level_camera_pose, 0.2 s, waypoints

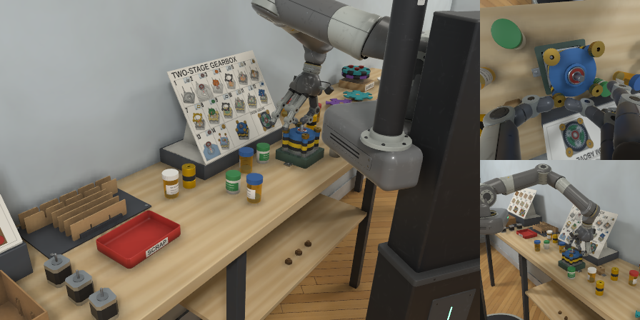R 210 539 1407, -19 97 -15, -76 -24 -60, 17, tips 0 -22 159, 30 94 176, 0 18 161, -30 95 176. Base. Camera 647, 1 44 90, 100 -1 0
R553635602481597485424476440017t500500500i500500500m500500500r500500500 B500500500

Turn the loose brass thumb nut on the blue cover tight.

R553635601482597484427476436002t500502499i500501500m500495498
